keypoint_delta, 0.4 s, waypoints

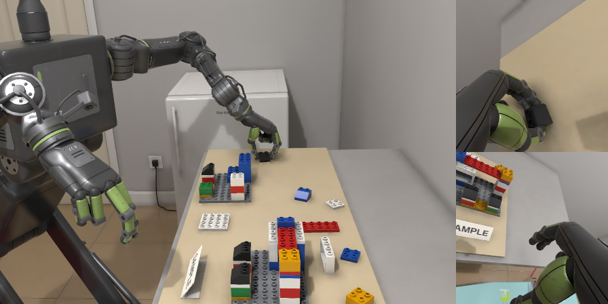R -208 339 579, 0 100 0, 87 0 -49, 84, tips 14 -3 124, 23 96 126, 6 96 126, -10 40 66, -22 39 59. L 85 482 1197, 0 100 1, -99 0 -12, 26, tips 15 -25 124, 24 -66 126, 6 -67 125, -10 -41 64, -21 -39 58. Base. Camera 1312, -2 36 93, 100 5 0

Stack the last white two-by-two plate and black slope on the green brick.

R500500500496500502504500498t500500500i500500500m500500500r500500500l501500500 L502497495514499503485500498t503474491i498514496m499513496r500500496l501499497 B500500500
